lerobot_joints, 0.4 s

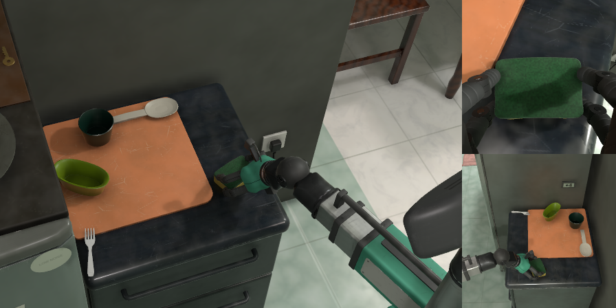R joints -65 48 32 -1 -49 91, 355 654 30, 28 59 -76, 90 -43 0, 78, tips 18 -47 147, 18 47 146, -18 46 147, -18 -47 147. Torso joints 706. Camera -666 344 1534, 57 19 -80, 40 -91 7
{"j1.pos": -65.3, "j2.pos": 48.5, "j3.pos": 32.5, "j4.pos": -0.9, "j5.pos": -49.2, "j6.pos": 91.1, "grip.pos": 62, "thumb_x.pos": 18.4, "thumb_y.pos": -47.2, "thumb_z.pos": 146.9, "index_x.pos": 18.4, "index_y.pos": 46.9, "index_z.pos": 146.5, "middle_x.pos": -18.4, "middle_y.pos": 46.5, "middle_z.pos": 146.9, "ring_x.pos": -18.4, "ring_y.pos": -47.1, "ring_z.pos": 146.7, "t1.pos": 706.1}

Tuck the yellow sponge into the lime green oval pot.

{"j1.pos": -63.4, "j2.pos": 75.0, "j3.pos": 59.3, "j4.pos": 0.6, "j5.pos": -49.5, "j6.pos": 88.8, "grip.pos": 62, "thumb_x.pos": 18.4, "thumb_y.pos": -47.1, "thumb_z.pos": 146.9, "index_x.pos": 18.4, "index_y.pos": 47.2, "index_z.pos": 146.5, "middle_x.pos": -18.4, "middle_y.pos": 42.4, "middle_z.pos": 145.9, "ring_x.pos": -18.4, "ring_y.pos": -43.0, "ring_z.pos": 146.9, "t1.pos": 706.1}
